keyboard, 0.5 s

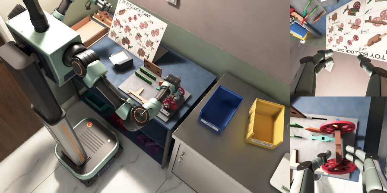R 171 1246 849, 11 94 32, 87 6 -49, 36, tips 0 -27 145, 12 26 147, -12 26 147. L -230 1016 1385, 84 55 -4, -16 32 93, 62, tips 0 58 146, 12 -22 146, -12 -21 146. Base. Camera 1367, 0 83 56, 100 0 0

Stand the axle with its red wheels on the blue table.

R> f2 L> x1
